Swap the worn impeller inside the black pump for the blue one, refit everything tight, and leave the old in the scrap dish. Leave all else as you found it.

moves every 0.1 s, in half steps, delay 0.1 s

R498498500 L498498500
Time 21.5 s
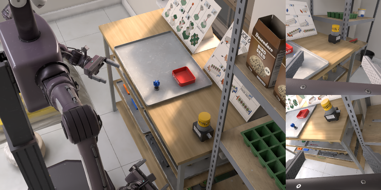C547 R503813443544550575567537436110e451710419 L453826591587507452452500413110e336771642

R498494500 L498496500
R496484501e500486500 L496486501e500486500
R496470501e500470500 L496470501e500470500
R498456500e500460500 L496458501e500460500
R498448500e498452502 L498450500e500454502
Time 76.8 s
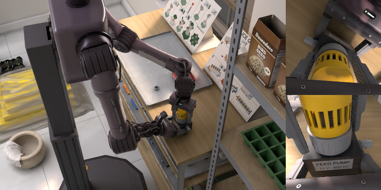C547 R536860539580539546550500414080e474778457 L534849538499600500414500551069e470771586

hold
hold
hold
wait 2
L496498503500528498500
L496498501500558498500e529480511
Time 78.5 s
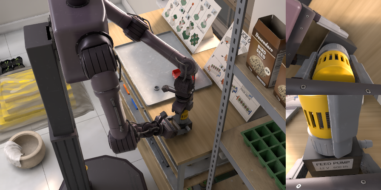C547 R536860539580539546550500413080e474778457 L534849539500600501555499583058e484759591

L495498497498602498500
L495498497498600500500e524470497
L495498497498602500500
L495498497498602500500
L495498497498602500500
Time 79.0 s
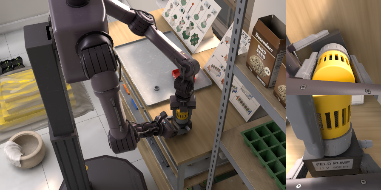C547 R535860539580539546550500414080e474778457 L534849539500600500600500492058e489752592

L493498497500602500500
L493498497500602500500
L495498497498600502500
L495498497500602502500
L493498497500602500500
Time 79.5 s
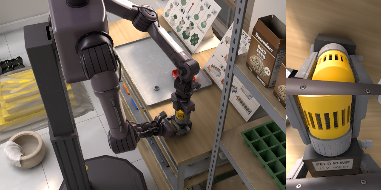C547 R535860539580539546550500414080e473778457 L534849539501600500558500418058e494746591

L493498497500602500500
L494498499500602500500
L494498499500602500500
L494498499500602500500
L494498499500602500500e506492489
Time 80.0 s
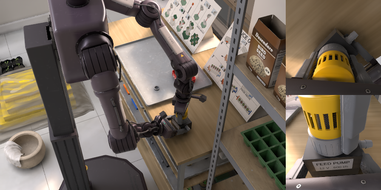C547 R535860540580539547551500414080e473778457 L534849539500600500465500406058e497739589

L496498499500598500500e500500492
L494500499500586500500e499502494
R502498500500500500500 L496498501500570500500e499504496
L496498501500554500500e498506498
L496498501500544500500
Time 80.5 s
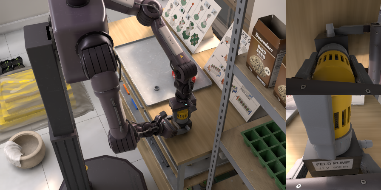C547 R535860540580539546550500414080e473778457 L534849539500600500404500473058e498737588

L494498499500540500500
L494498499500536500500e501500494
R496496501 L493498497500526500500
hold
hold
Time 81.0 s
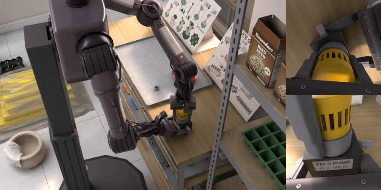C547 R536860539580539545549500413080e473779458 L534849539500600501400500504057e498737588

hold
L494498499498504500517
hold
hold
hold
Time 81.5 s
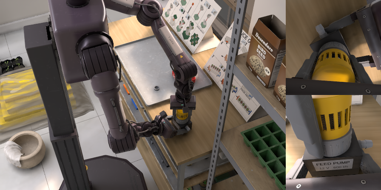C547 R536860539580539545549500413080e473778457 L534849539500600500400500504058e498737588

L498498498
hold
L498488500500500498510
L498468502
L498440502497496494506
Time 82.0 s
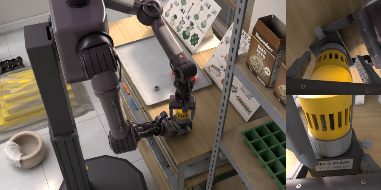C547 R536860539579539547551500414080e474778457 L534848538500600500400500506084e498736588

L502412500491490483500
L504404520485484474500
L499418557482482471500
L493442591485482474500
L490466614488484482500
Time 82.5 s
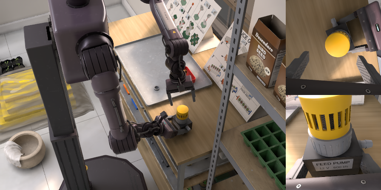C547 R536860539579539547551500414080e474778457 L535826546520597490402520493090e498725611

R498486500 L486482619490486490500
R500468498 L487488611490488492500
R522460488500502498500 L491488589492490491500
R557464471502506498500 L492492563497494494500
R584474459502508500500 L494496534497496496500
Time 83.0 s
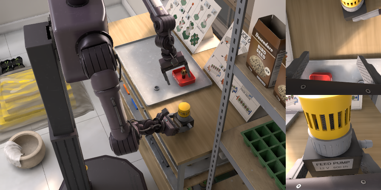C547 R539854538580539545550499413080e475776453 L532821575532594485406528479090e481719642

R591488456500508500500 L498498511
R578502460500506498500
R548518472
R520530486500502500500 L496498501
R506530497
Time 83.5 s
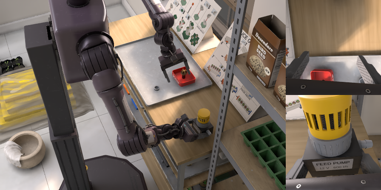C547 R559856528582539541545500411080e482774451 L532821577533593484407529478090e477718645

R498522500
hold
hold
hold
hold
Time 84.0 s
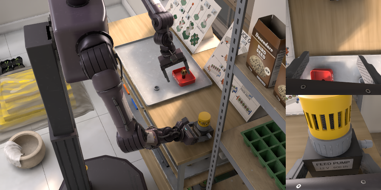C547 R559860528582539541545500410080e481776456 L532821578533593484407529478090e477718645

hold
R498498500500500500530
hold
hold
hold
hold
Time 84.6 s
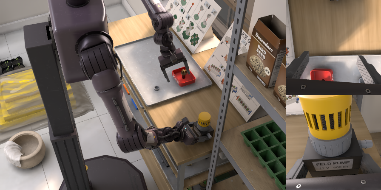C547 R559860528582539541544500410087e482775456 L532821577533593484407529478090e477718645

hold
hold
hold
R491496496
R480490490
R468484484
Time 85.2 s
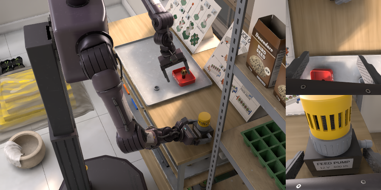C547 R559860528582540541545500410110e481775455 L532821577533593484407529478090e477718645

R459480479
R453474479
R453464479e494482460
R455458478
R457450480
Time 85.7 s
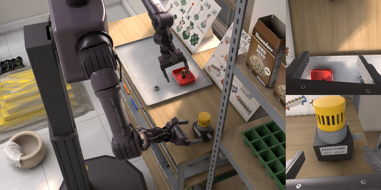C547 R547852522582540541544500410110e478772445 L532821577533593484407529478090e477718645

R462454483
R473466487
R484480493
R493490497
R498496500
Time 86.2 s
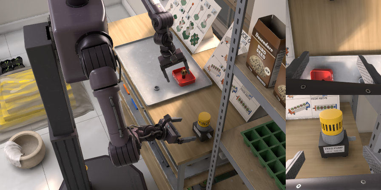C547 R540843519582540541544500410110e477766436 L532821577533593484407529478090e477718645

hold
hold
hold
hold
hold
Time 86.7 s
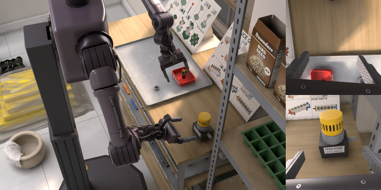C547 R540843519582540541545500410110e477766435 L532821577533593484407529478090e477718645

hold
hold
hold
hold
hold
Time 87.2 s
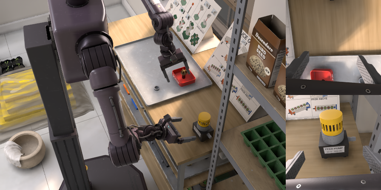C547 R540843519582540541545500410110e477766435 L532821577533593484407529478090e477718645

done
